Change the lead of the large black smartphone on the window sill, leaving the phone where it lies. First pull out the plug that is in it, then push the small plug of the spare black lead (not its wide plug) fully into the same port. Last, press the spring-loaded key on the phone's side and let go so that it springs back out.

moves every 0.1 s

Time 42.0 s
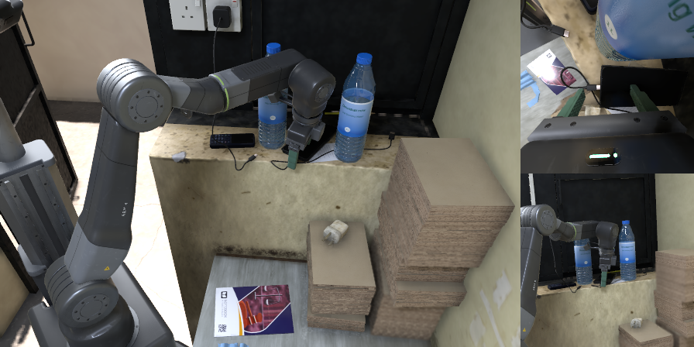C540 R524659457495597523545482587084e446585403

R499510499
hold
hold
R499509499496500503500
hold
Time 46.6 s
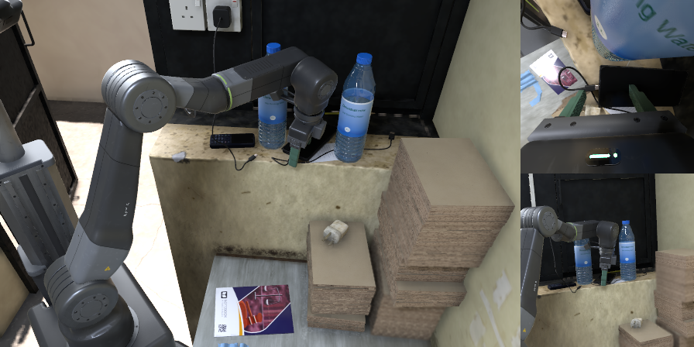C540 R525659458493598521545484588079e447587404

R499516500495501504500
hold
R499517500496501504500
hold
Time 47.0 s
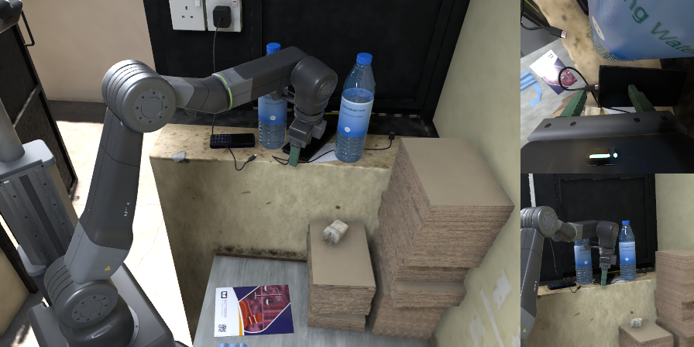C540 R525659458493598521546484588078e447587405

hold
R499516500495501504500
hold
hold
hold
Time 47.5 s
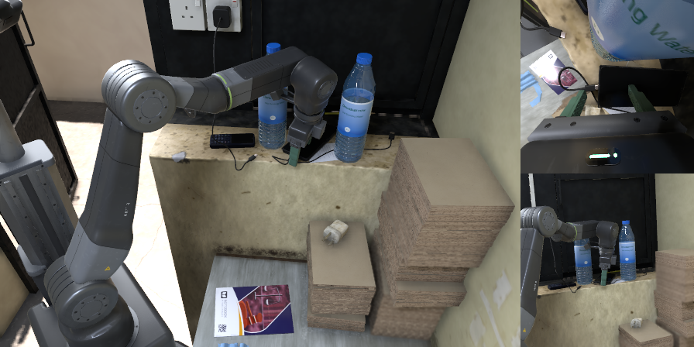C540 R525659458494598521546485587078e447587405

R499518499
R499519499496501504495
R499519500
hold
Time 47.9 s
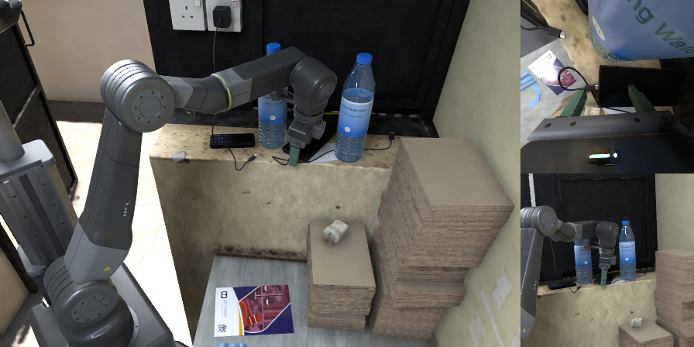C540 R525659458494597522546484587078e447587404

R499519501
hold
R499519500
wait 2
R499520500495500505504
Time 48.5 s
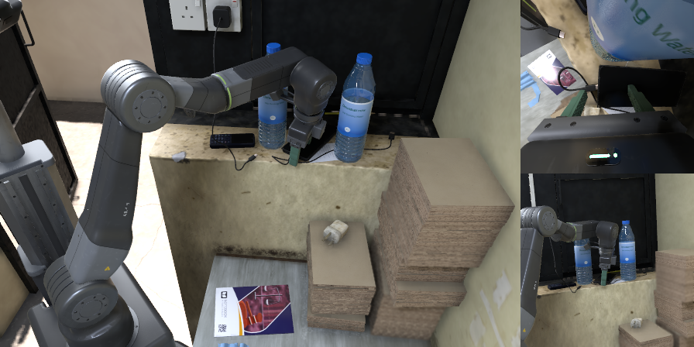C540 R525659459494597522546483587076e447587404

R500520501
hold
hold
hold
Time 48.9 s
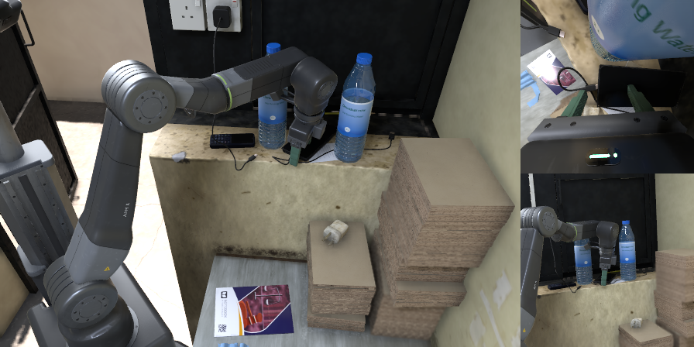C540 R525659459494597522545483588075e447587405

hold
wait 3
R498520500494502505509
R498520499
R498520499494503506500
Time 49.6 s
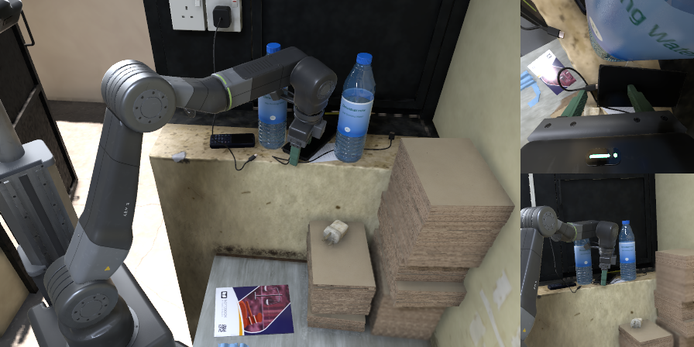C540 R525659459494597521546484587075e447587405

hold
R498520499494502505500
R498520499494503505500
hold
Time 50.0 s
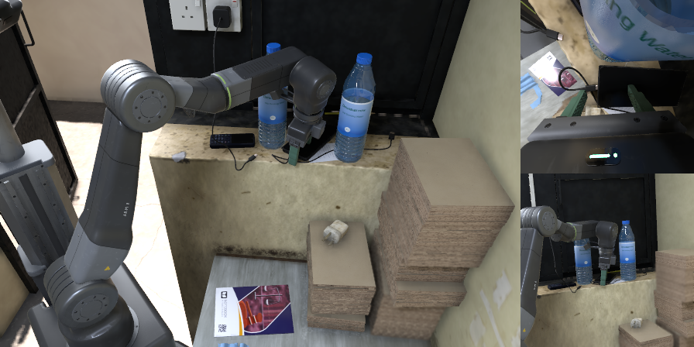C540 R525659459494598521549484586076e447587405

R498520499495502506500
hold
hold
hold
R498517499495501504510
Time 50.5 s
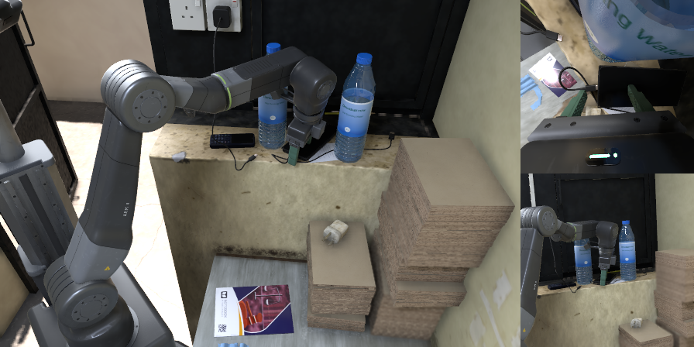C540 R525659459494597522549484585076e447587404

R498513499496501504500
R498507499497500503500
R498502499498500502500
R498498500499499501500
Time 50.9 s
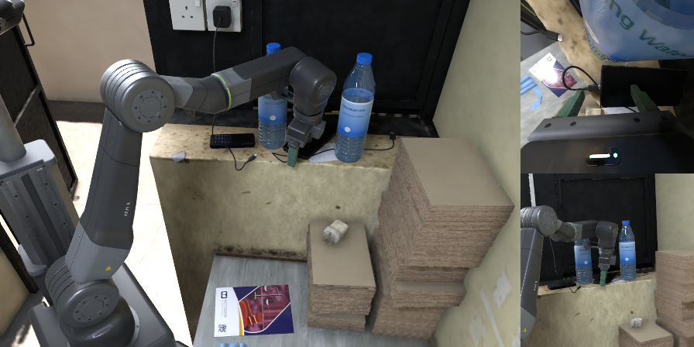C540 R525659459494597522549484586086e446586404

R498496500500497501493
R497496500500494501500
R496498500500490501500
R495500500501488501500
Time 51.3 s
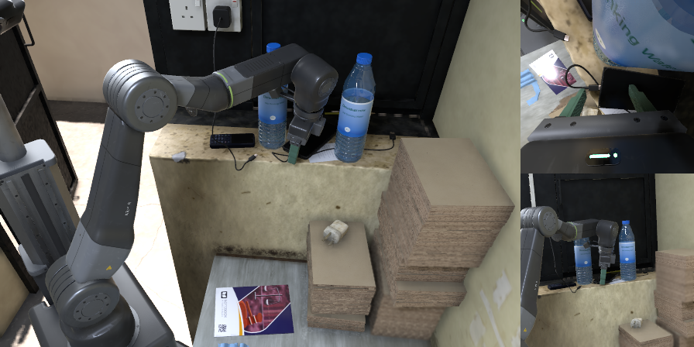C540 R523658460490597521539484591079e447587405

R496501500501489501500
R498502499500494501500
R499505499498498502500
R499509499497500502500
